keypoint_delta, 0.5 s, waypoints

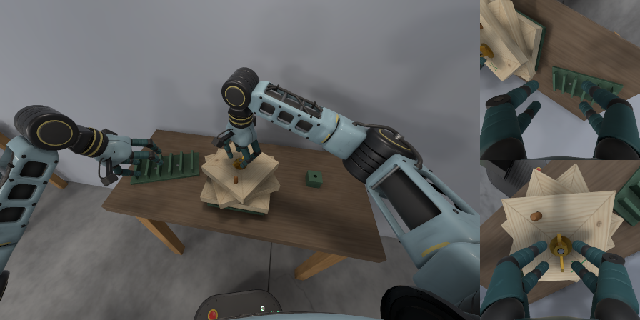R 3 425 370, 0 100 0, -71 0 70, 36, tips 18 -26 131, 19 26 131, -19 26 131, -19 -26 131. L -264 403 330, 33 87 36, -89 41 -19, 61, tips 19 39 131, 19 -39 131, -19 -39 131, -19 39 131. Base. Head -6 50. Camera 602, 0 77 64, 100 0 0

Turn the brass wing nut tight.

R560438427504503567482484552t500499500i500500500m500500500r500500500 L500500500496501499504498500t500500500i500499500m500500500r500500499 B500500500
